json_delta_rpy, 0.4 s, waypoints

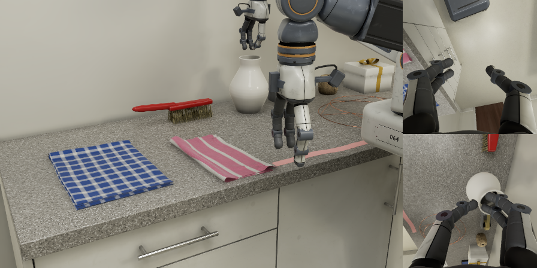R 149 -732 1147, 1 -9 -100, 4 -100 9, 10, tips 0 6 140, 12 36 147, -12 29 146. L 513 -82 1099, 0 0 -100, 35 94 0, 60, tips 0 39 145, 12 -38 147, -12 -38 147. Camera 978 480 1390, -43 -83 -35, -88 47 -3

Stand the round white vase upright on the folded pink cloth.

{"right": {"position": {"x": 0.0, "y": -0.5, "z": -0.6}, "rotation": {"roll": 0.1, "pitch": 0.0, "yaw": 0.0}, "grip": 0.45, "thumb": {"thumb_x": 0.0, "thumb_y": -63.3, "thumb_z": 7.7}, "index": {"index_x": 0.0, "index_y": -8.0, "index_z": -0.2}, "middle": {"middle_x": 0.0, "middle_y": -7.0, "middle_z": 0.6}}, "left": {"position": {"x": -0.2, "y": -0.2, "z": -0.1}, "thumb": {"thumb_x": 0.0, "thumb_y": -0.8, "thumb_z": 0.5}, "index": {"index_x": 0.0, "index_y": -0.1, "index_z": -0.1}, "middle": {"middle_x": 0.0, "middle_y": -0.2, "middle_z": -0.1}}}
